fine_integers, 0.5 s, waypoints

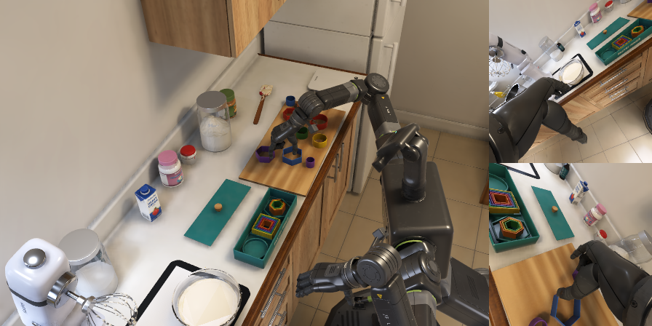R 438 -310 107, 0 1 -100, 96 26 0, 48, tips 15 3 125, 15 90 126, 6 43 74, -10 40 66, -22 39 60. L 302 373 284, 0 0 -100, -94 34 0, 96, tips 15 12 123, 21 -106 124, 4 -106 125, -13 -107 122, -28 -104 102. Base. Camera 372 1023 1331, 11 -72 -69, -99 -10 -6
43817,-30953,10714,-19038,-24922,-127,4847,1470,305,12471,1507,8972,12577,597,4333,7399,-1006,4010,6647,-2160,3871,5985,30159,37297,28388,-18030,25714,5,9600,1505,1199,12309,2108,-10567,12423,398,-10620,12530,-1253,-10689,12154,-2813,-10438,10221,0,0,0

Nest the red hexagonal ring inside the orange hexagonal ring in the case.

42578,-51938,10663,-24351,-19843,-58,4860,1472,226,12471,1510,8988,12576,623,4326,7408,-1010,4031,6596,-2136,3863,5987,30148,37263,28414,-18026,25708,15,9600,1506,1198,12309,2108,-10565,12424,398,-10619,12530,-1253,-10689,12154,-2813,-10438,10221,5,6,2
